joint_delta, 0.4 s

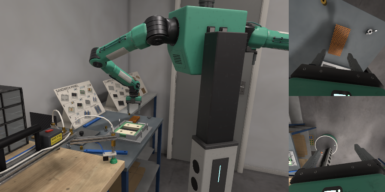R joints 110 111 -97 137 -86 103 -133, 286 -488 462, -1 0 -100, -35 -94 0, 110. L joints 63 42 -106 91 -113 58 34, 521 249 76, -1 0 -100, -41 -91 1, 70. Torso joints 920. Base. Camera -882 582 550, 93 -28 -24, -28 -96 2

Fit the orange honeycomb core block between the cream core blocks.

R500501500501500500500500 L510472500461520500408504
